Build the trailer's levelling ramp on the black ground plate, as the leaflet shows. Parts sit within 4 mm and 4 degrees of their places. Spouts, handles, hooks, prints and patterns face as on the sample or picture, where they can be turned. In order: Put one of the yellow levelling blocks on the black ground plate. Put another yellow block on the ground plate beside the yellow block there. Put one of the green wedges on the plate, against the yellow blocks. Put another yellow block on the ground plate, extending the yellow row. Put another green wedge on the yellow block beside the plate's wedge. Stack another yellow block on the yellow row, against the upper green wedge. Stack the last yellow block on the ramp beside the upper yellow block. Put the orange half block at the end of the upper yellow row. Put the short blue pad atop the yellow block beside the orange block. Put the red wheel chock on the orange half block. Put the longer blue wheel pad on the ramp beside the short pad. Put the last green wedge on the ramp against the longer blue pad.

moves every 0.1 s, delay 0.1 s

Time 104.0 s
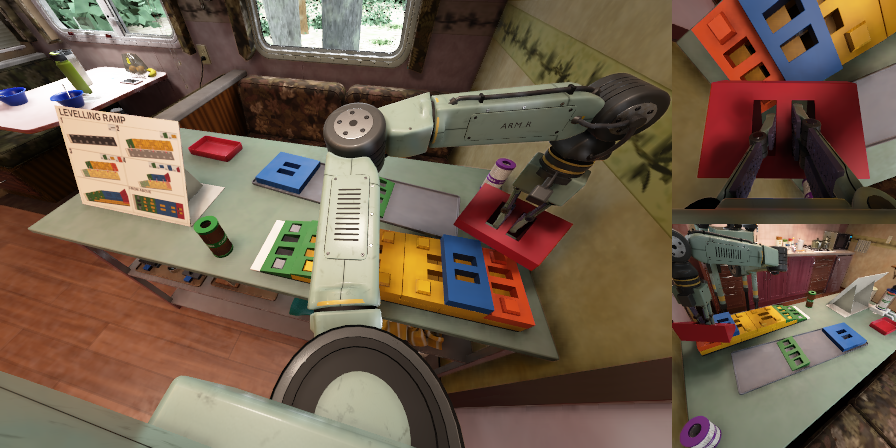C550 R596595331500600501433500574017e507549335 E514550

R501499485500519500500e502503501
R500499484500519500500e502503501
R500499484500519500500e502504501
R500500484500519500500e503504501
R501501485499519500500e502504501
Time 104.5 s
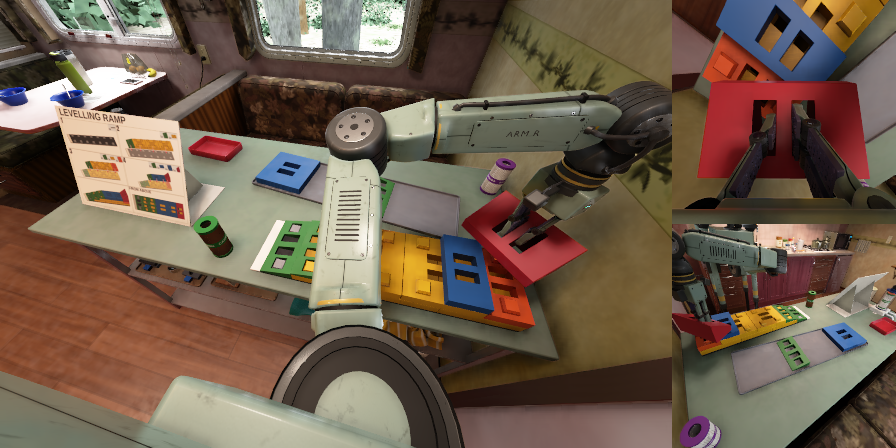C550 R596595323501600501464499593017e508551335 E514550

R500501485499519500500e502504501
R500501485500519500500e504505501
R500502484500519500500e504504501
R500503484500518500500
R500504486500517500500
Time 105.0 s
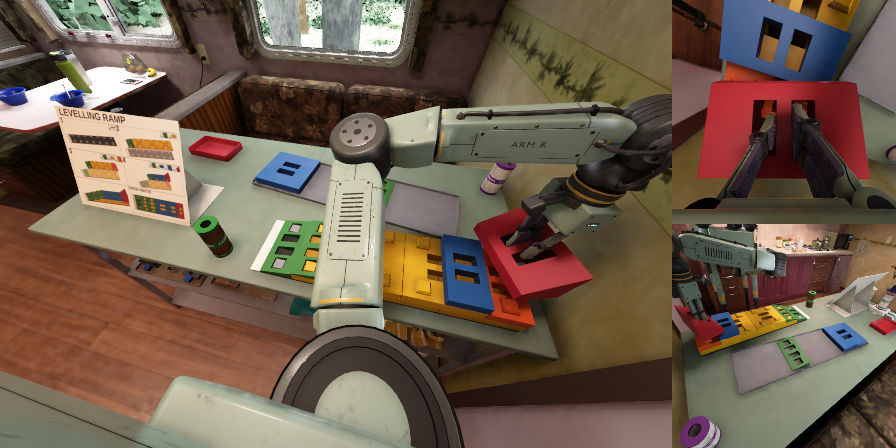C550 R596596315501600500498500600017e510554336 E514550

R500505487500516500500
R500506491500512500500
R500507494500508500500
R500504497
R500501499500501500500
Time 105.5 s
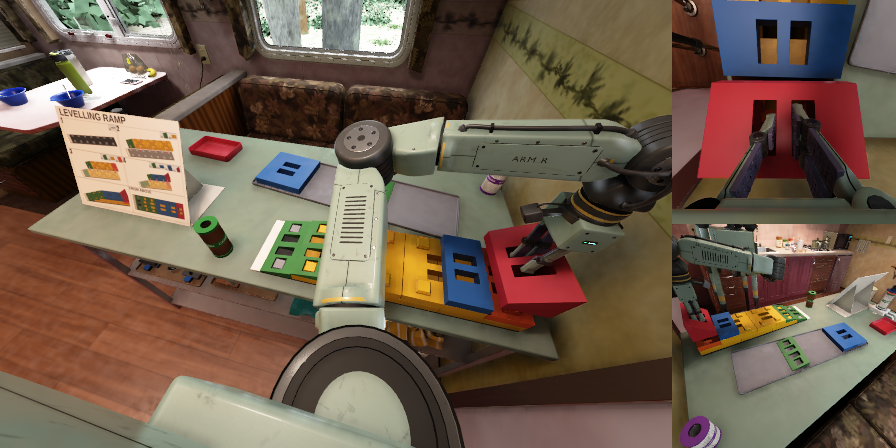C550 R596599309501600500523500597017e512557336 E514550

hold
hold
R499507500
R498515499
R497517500e494507502
R498513501e495504501
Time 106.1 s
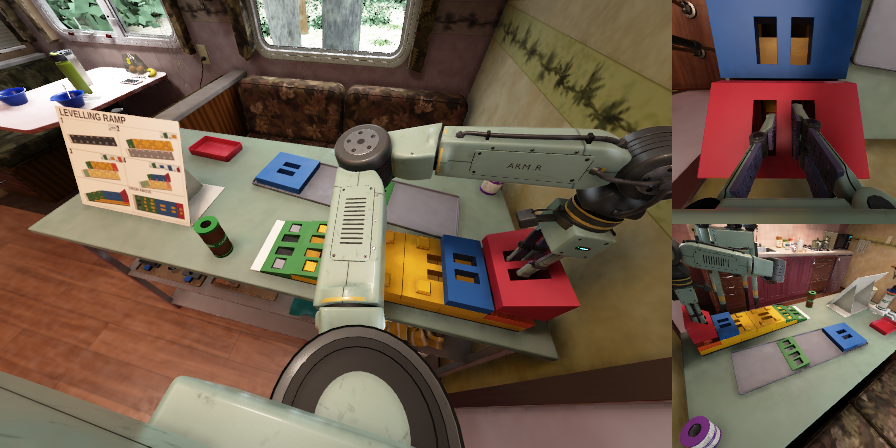C550 R596603308501600500524500597017e511559337 E514550

R499509500
R500507500
R500503500
hold
hold
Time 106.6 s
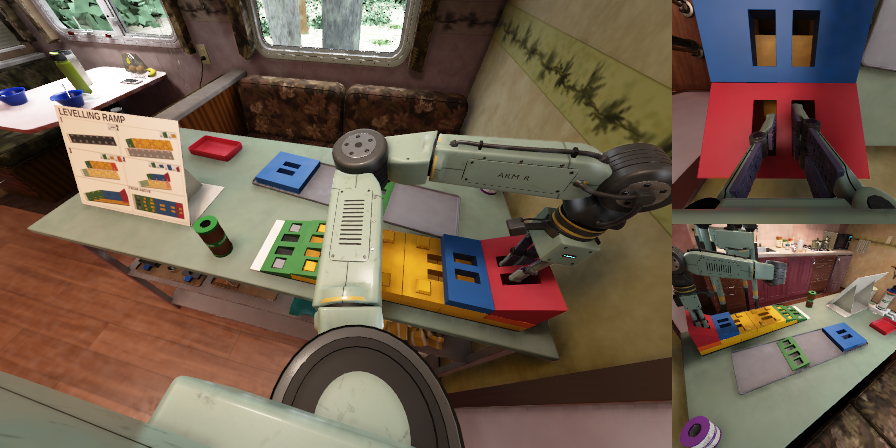C550 R595608309501600500524500597017e510561337 E514550

R500500500501501500514
hold
hold
hold
hold
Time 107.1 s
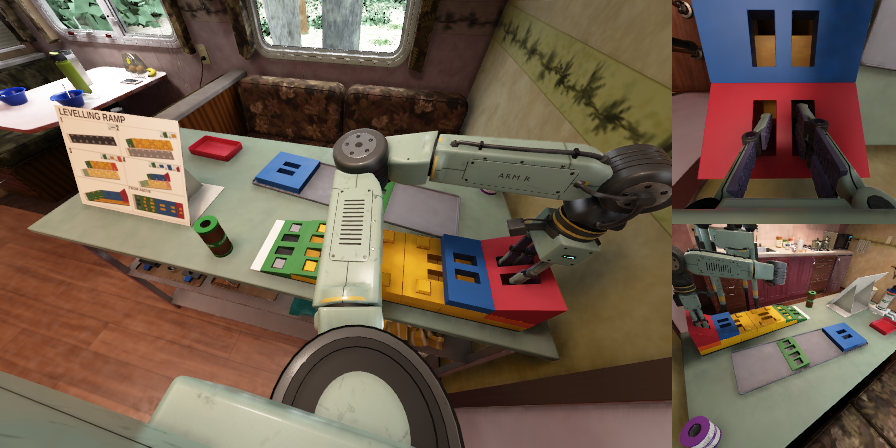C550 R595608309501600501525499597032e510561337 E514550

hold
R500494500
R500485500
R500474500
R499467500e502482496
R494469505e493476495
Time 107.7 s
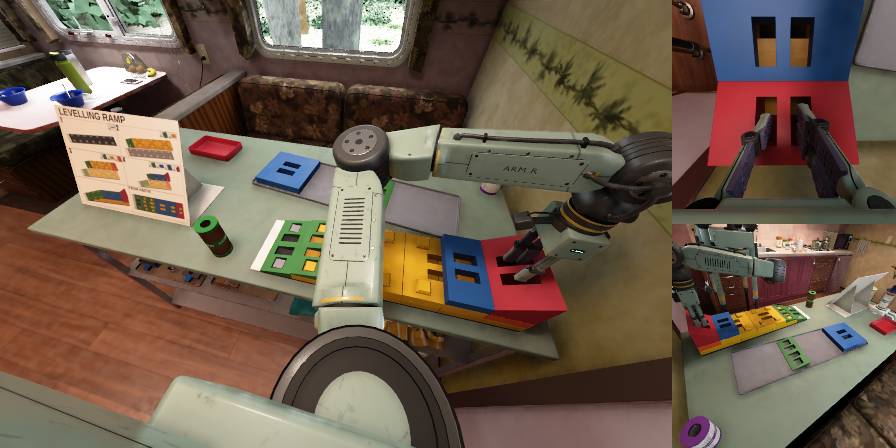C550 R595602309501600501525499597031e511558337 E514550

R484479513500500502500e481474494
R473489523500500503500e472483496
R464497530501501504500e466497499
R459503534501501505500e463504500
R458506535501501505500e461497496
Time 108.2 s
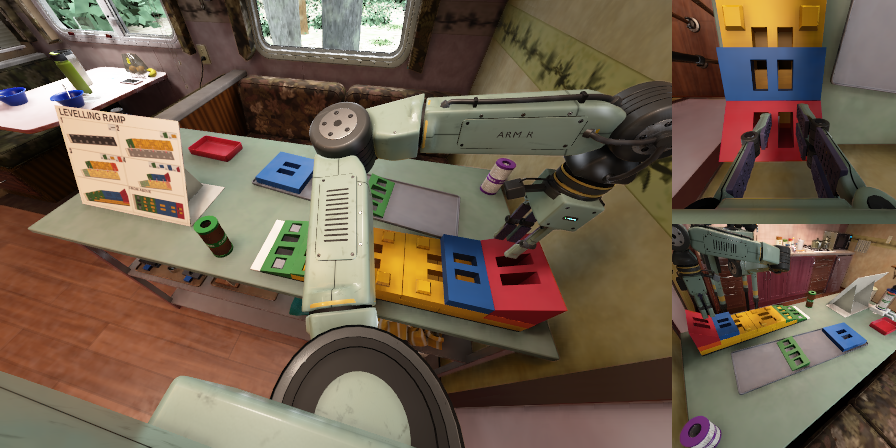C550 R585592317497600502526499597031e500549335 E514550

R458507535501501505500e461489491
R457507536502501506500e464492491
R456507536502501506500e467502493
R458507536502502505500e470504493
R458507536501502505500e471505492
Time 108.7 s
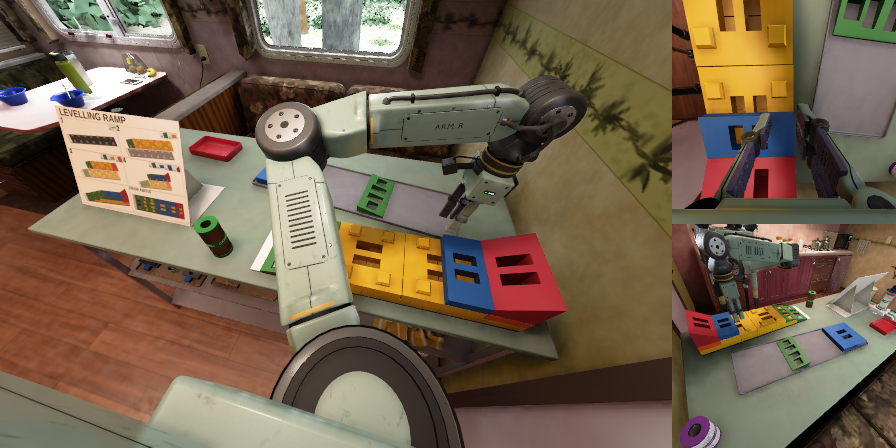C550 R562596336488599504528499596031e480548332 E514550

R458506535502501505500e474495489
R457507535502501505500e476488486
R458507535502501505500e478491487
R457507536502501506500e480499490
R458506536502501505500e483502492
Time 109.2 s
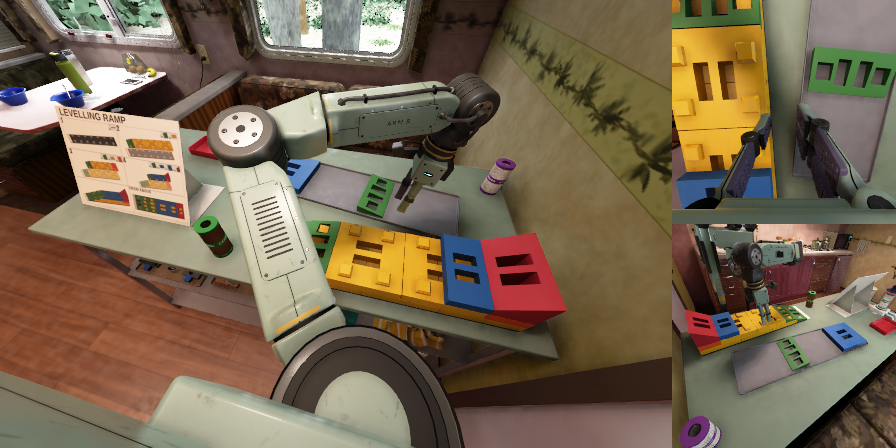C550 R540600355480598506530500595031e466547326 E514550

R458506535502501505500e484502492
R458507535502501505500e486503493
R458507535502502505500e488504494
R458507535502502505500e490503495
R458507535502501505500
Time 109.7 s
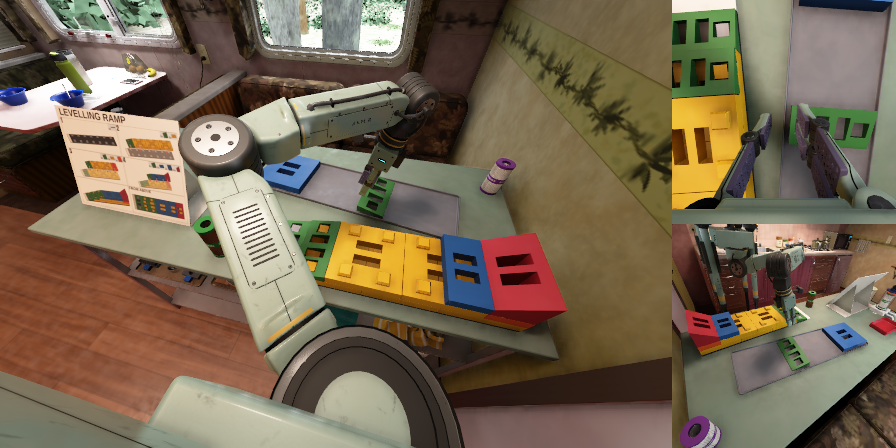C550 R517603374471595510532500595031e458548322 E514550

R459507535502501505500
R458507536503501505500
R458507536503501505500e497503499
R458506535503502505500e498503500
R458506536502502506500e501504502
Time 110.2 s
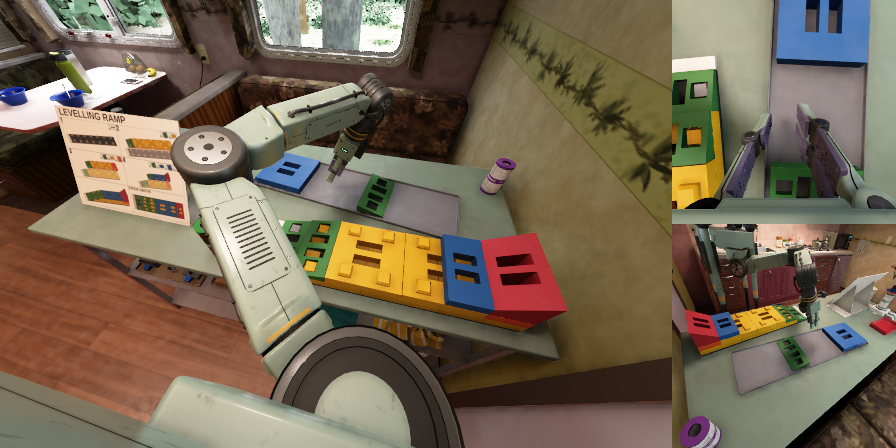C550 R495607393463592513534500594031e454551321 E514550

R458507536502501505500e502506503
R460507535503501505500e504507505
R459507536503502505500
R459507536503502505500
R461510534503501505500
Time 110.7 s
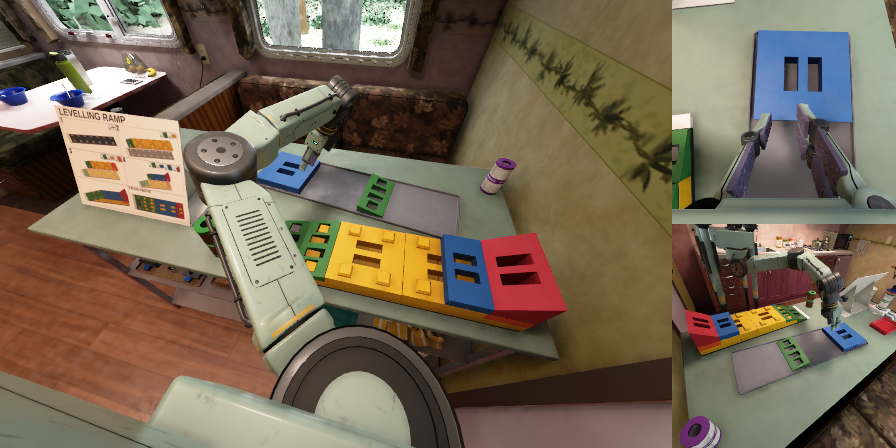C550 R472610412455588517536501593031e456555323 E514550

R466513531503501504500
R474514525502502503500
R483514516502501503500
R493511509
R499506504
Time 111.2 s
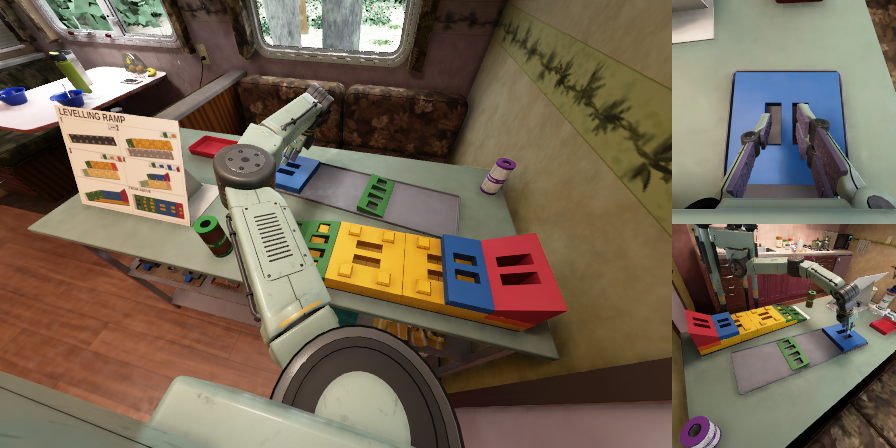C550 R455617426450584520538501593031e461562327 E514550

hold
hold
hold
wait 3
R501500501
hold
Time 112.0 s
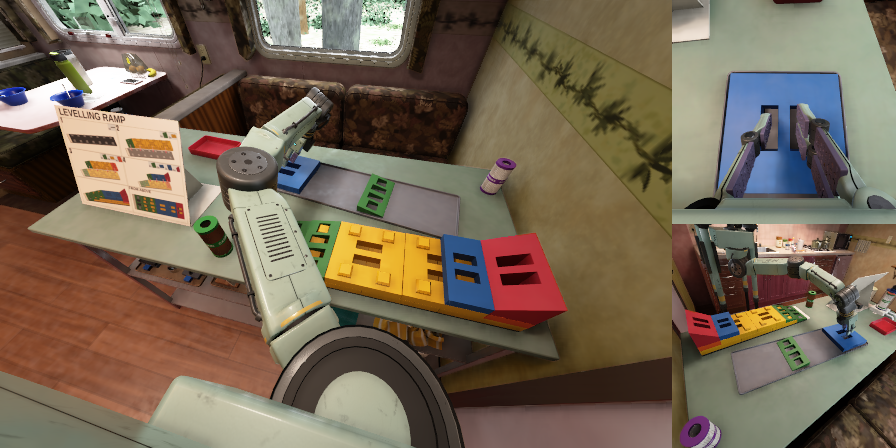C550 R455618427450584521538500593031e461563328 E514550

hold
hold
R500507500
R500514500
R500519500500501500500
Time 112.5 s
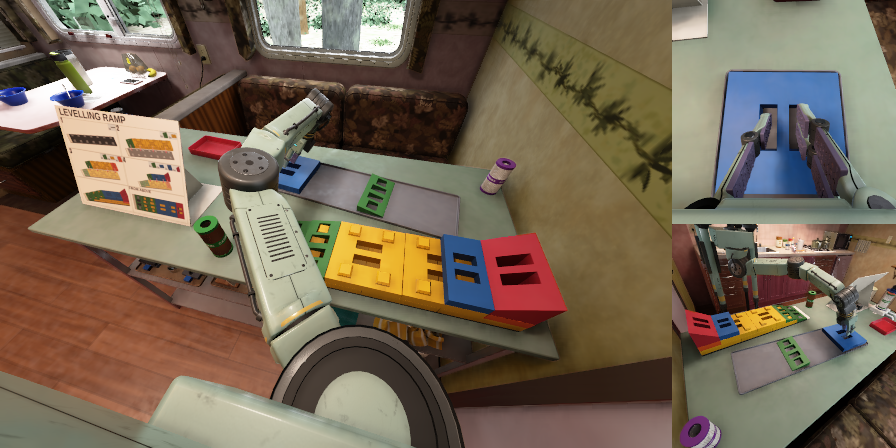C550 R455620427450584521538500593031e461564328 E514550

R500517500
R500513499
R500508499
R500504500
hold
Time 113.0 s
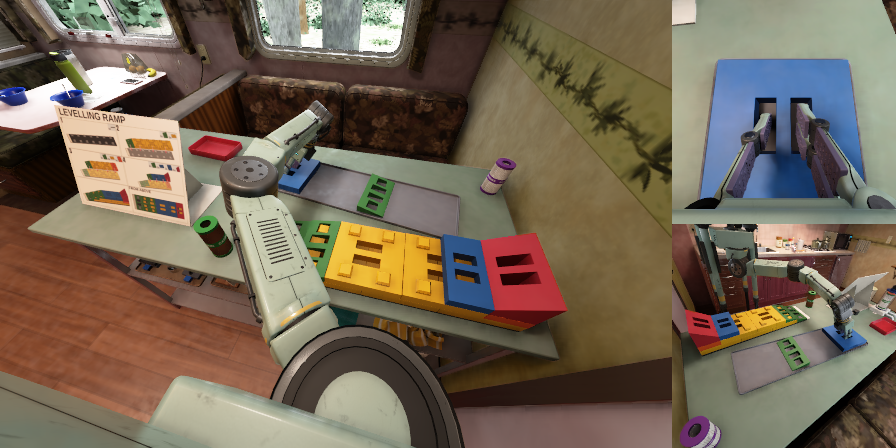C550 R455627427450584521538500592031e460568328 E514550

hold
R500499500500500500468
hold
R500500500
hold
hold
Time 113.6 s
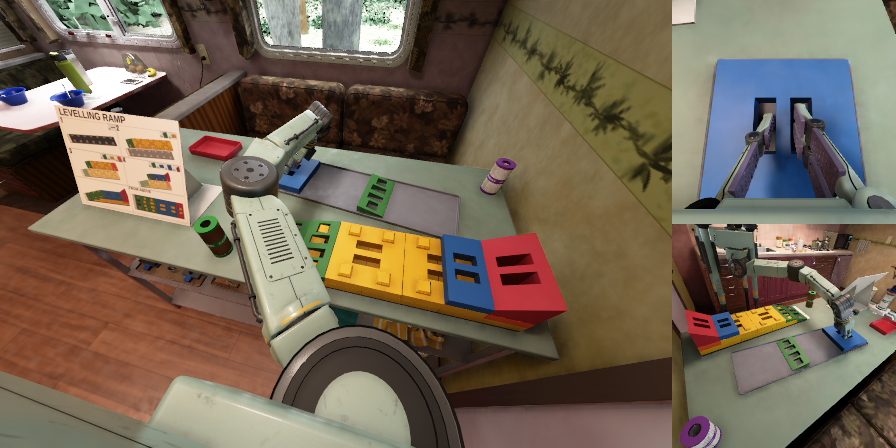C550 R455627427450584521538500592020e460568328 E514550

hold
hold
hold
hold
hold
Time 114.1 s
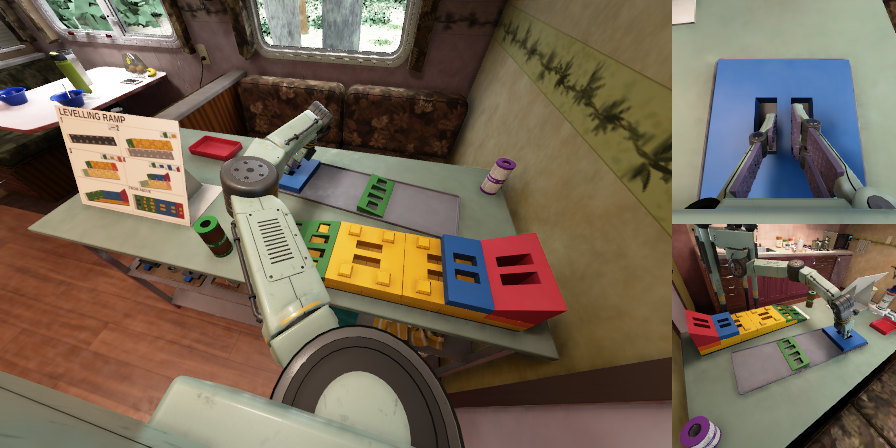C550 R455627427450584521538500592017e460568328 E514550

R500490500
R503481499
R513474493500499500500e500483497
R525475485e498481496
R537478478500499500500e497481495
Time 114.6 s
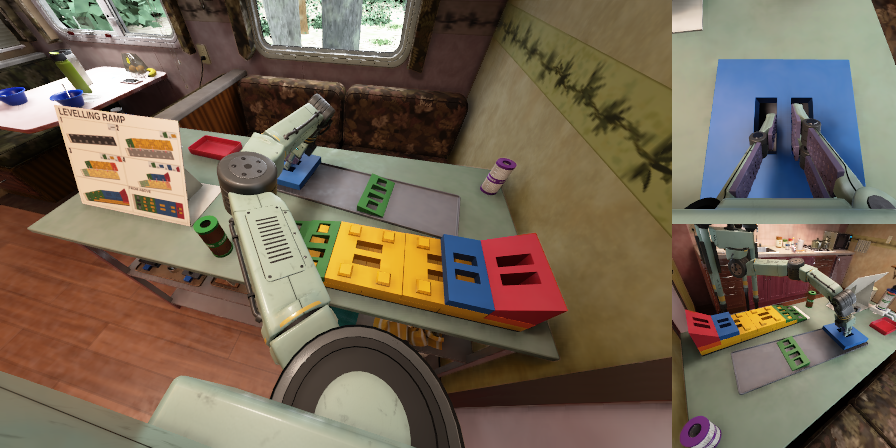C550 R458621426450584521538500593017e460564328 E514550

R543483473500498500500e498486496
R545487469e500486497
R545488468499498500500
R545489466
R544489465500498500500
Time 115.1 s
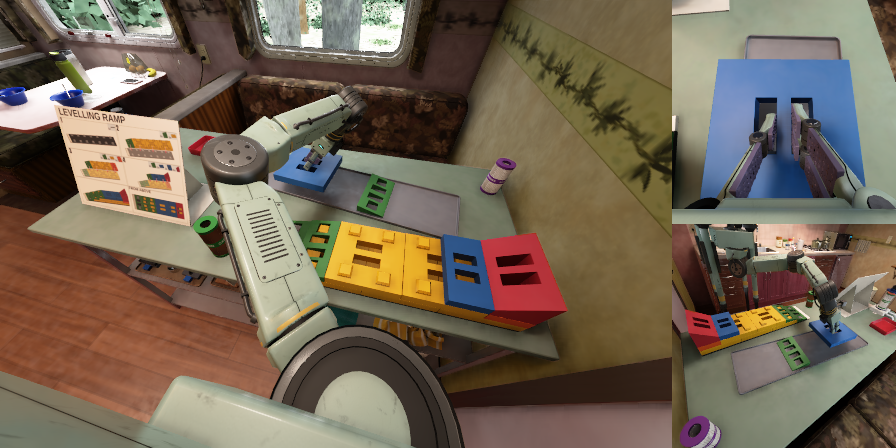C550 R479612412449584520536500593017e459556325 E514550

R542489463500498500500e505489500
R541489462499498500500e507490501
R539489461499498500500e508490501
R538490460e509489501
R537489458500498500500e511479498
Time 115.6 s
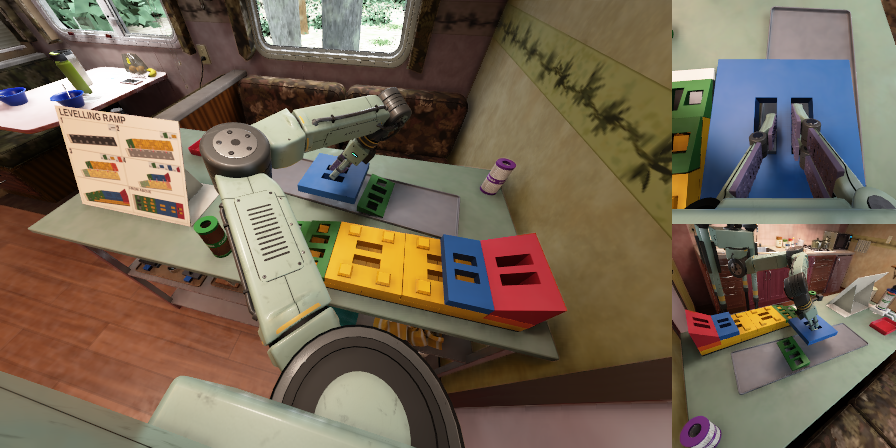C550 R501607392449584518533500594017e461551325 E514550

R536489456e513478498
R535492453499498500500e513484500
R533495453499498500500e512493503
R531496453499498500500e513495504
R530496451499498500500e514495504
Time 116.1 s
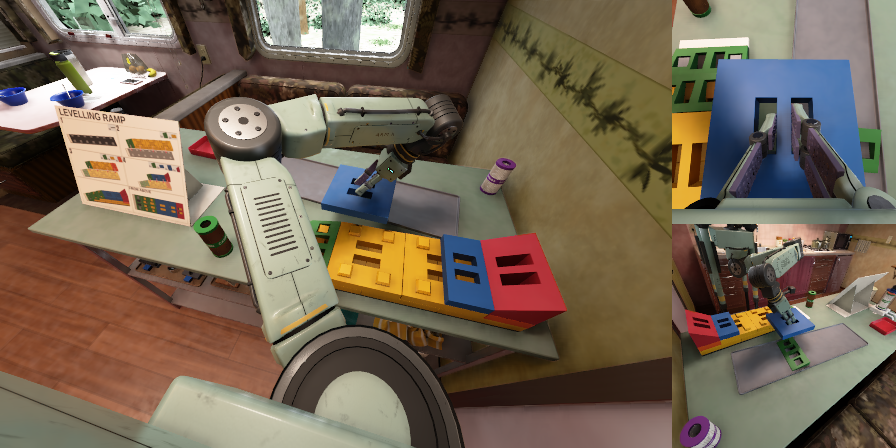C550 R519603369448584517531499595017e467543325 E514550

R528496450499498500500e515494504
R527496449500498500500e517494504
R524496449500498500500e518493503
R522497448499498500500e519493503
R520500450499498500500e520495504
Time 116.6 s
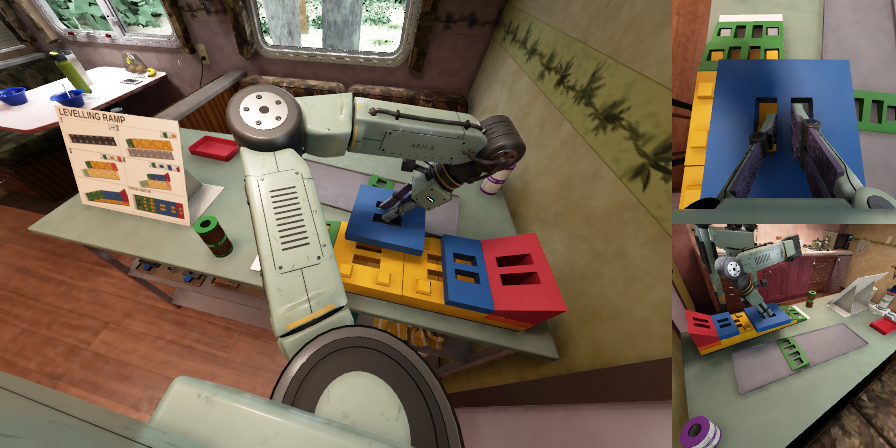C550 R533601343448584516528499596017e476540327 E514550

R517504455499498500500e520497505
R512509468e516501505
R507510480e511502504
R503507491e505502502
hold
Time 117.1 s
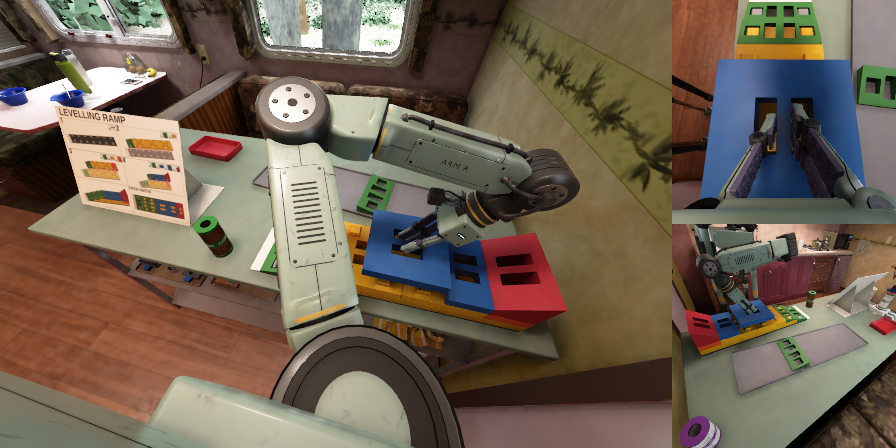C550 R540604323447584514526500597017e485539329 E514550

hold
hold
R501508499
R502516498
R502517498
R502513499
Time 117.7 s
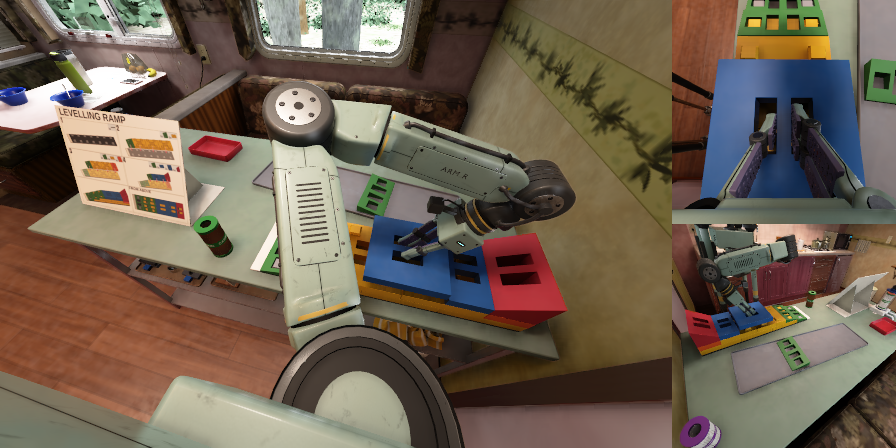C550 R541608322447584514526500597017e486541330 E514550

R502509499
R501507500
R500504500500500500500
hold
hold
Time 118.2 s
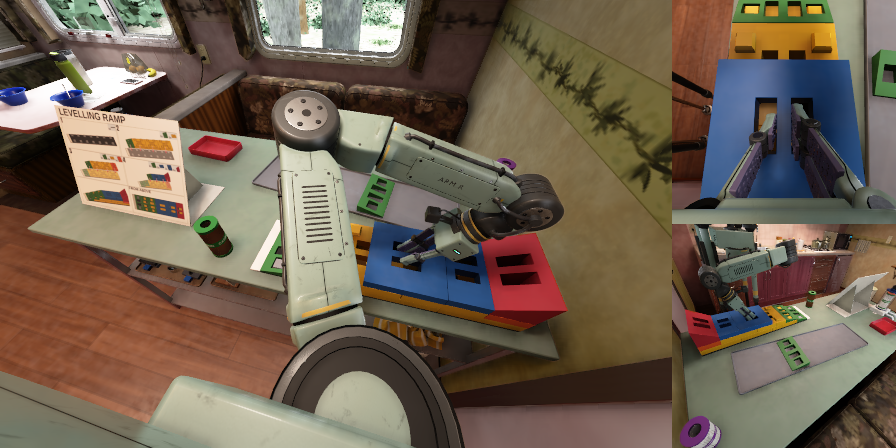C550 R542613322447584514525500597017e487544332 E514550

R500500500500500500514
hold
hold
hold
hold
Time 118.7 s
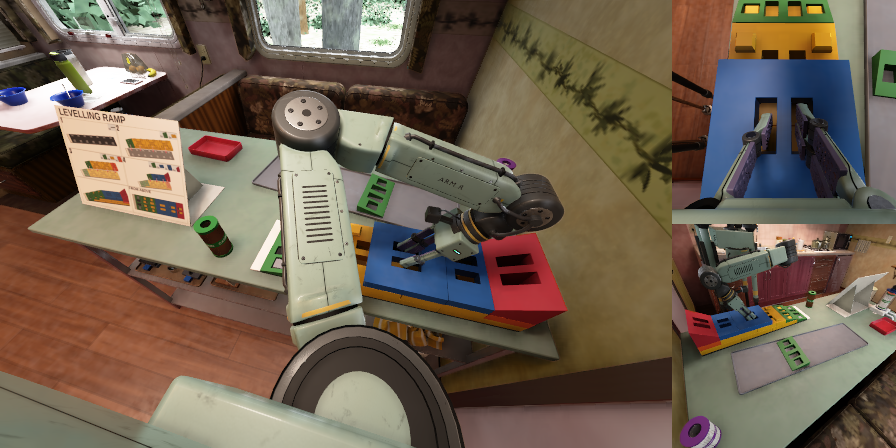C550 R542613322447584514525500597032e487544332 E514550

hold
R500495500
R500484500
R500477503e496487494
R499475510e494486493
R497480523500501501500e492492495
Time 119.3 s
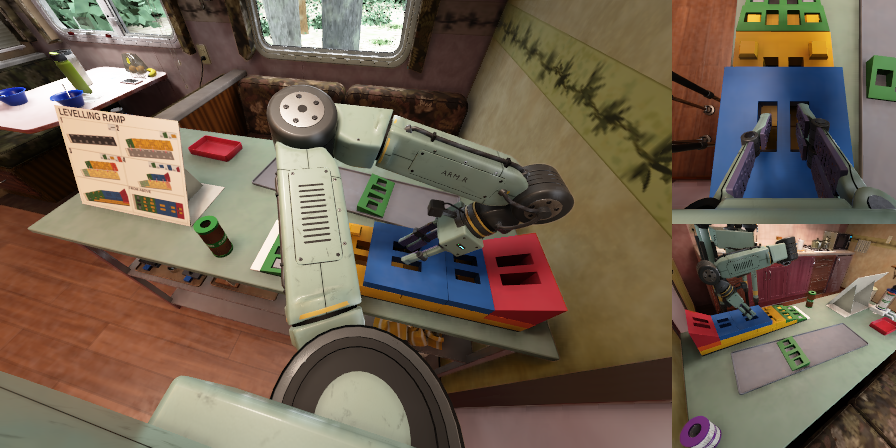C550 R542609322447584514525500597031e486541330 E514550

R496486540500502501500e491500498
R495493551500503501500e492504500
R494498556501503501500e495505501
R494501555501503501500e498506502
R494503554501503501500e501507503
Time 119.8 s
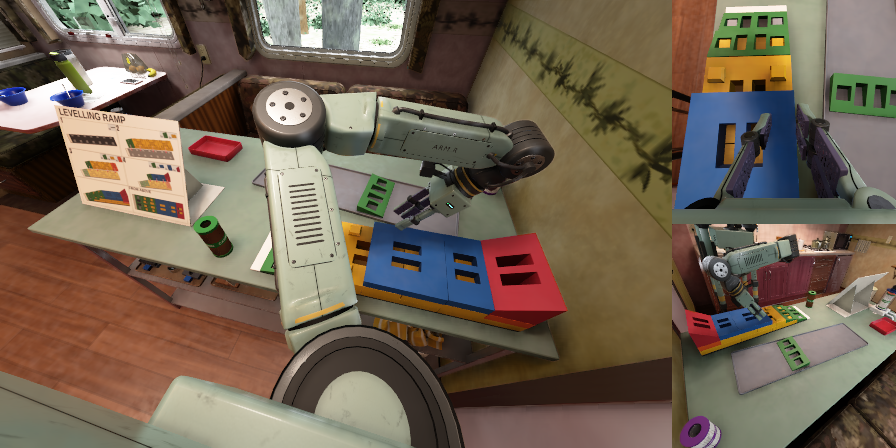C550 R540601344447583515528500596031e483540329 E514550

R495508554501504501500e504508504
R495513555502504501500e506511506
R495517555502504501500e508513507
R495519555501504501500e510515508
R495521552501504501500e512516508
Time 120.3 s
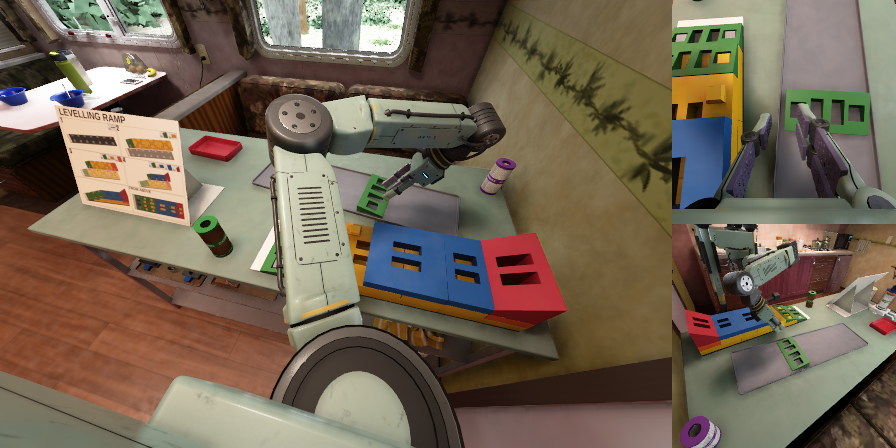C550 R537606372446582519533500594031e485546332 E514550

R496523547e512516507
R497522537502503501500
R499519523
R500513512
R500507505
